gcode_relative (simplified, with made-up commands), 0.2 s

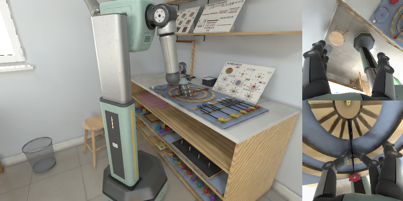R 446 -221 832, -6 -10 -99, -47 -87 11, 0, tips 0 -11 145, 23 79 145, 0 7 146, -23 79 145. L 410 331 1314, 0 0 -100, 0 -100 0, 126, tips 0 76 145, 23 -74 147, 0 -74 147, -23 -74 147. Base. Camera -786 -691 1308, 78 50 -38, 54 -84 -2

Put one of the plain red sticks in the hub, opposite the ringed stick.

T1 G91 G1 X0.0 Y0.0 Z0.0 A0.0 B0.0 C0.0 S3.8
T1 M100 (thumb) 0.0 -7.7 2.3
T1 M100 (middle) 0.0 10.7 3.9
